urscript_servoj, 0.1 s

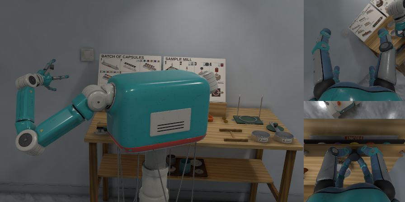R joints 72 15 -68 83 70 -92 59, 430 8 82, 2 -1 -100, 94 33 1, 23, tips 0 -18 122, 18 0 122, 0 18 123, -19 0 123. L joints 1 54 35 123 -72 56 -115, 415 375 384, 72 -69 -7, -69 -72 2, 126, tips 0 73 123, 73 0 123, 0 -73 123, -73 0 123. Torso joints 460. Base. Camera -1316 671 844, 85 -41 -32, -43 -90 4
servoj([1.2642, 0.2683, -1.1831, 1.4529, 1.2246, -1.6131, 1.0317]) # right
rq_move(208) # right
set_thumb([0.000, -0.018, 0.122]) # right
set_index([0.018, 0.000, 0.122]) # right
set_middle([0.000, 0.018, 0.123]) # right
set_ring([-0.019, 0.000, 0.123]) # right
servoj([0.0133, 0.9362, 0.6041, 2.1477, -1.2634, 0.9795, -2.0049]) # left
rq_move(0) # left
set_thumb([0.000, 0.073, 0.123]) # left
set_index([0.073, 0.000, 0.123]) # left
set_middle([0.000, -0.073, 0.123]) # left
set_ring([-0.073, 0.000, 0.123]) # left
set_torso([0.460])
set_base([0.000, 0.000, 0.0000])

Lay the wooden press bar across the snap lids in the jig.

servoj([1.2621, 0.2684, -1.1842, 1.4532, 1.2239, -1.6115, 1.0324]) # right
rq_move(189) # right
set_thumb([0.000, -0.025, 0.123]) # right
set_index([0.025, 0.000, 0.123]) # right
set_middle([0.000, 0.025, 0.123]) # right
set_ring([-0.025, 0.000, 0.123]) # right
set_base([0.000, 0.000, 0.0001])
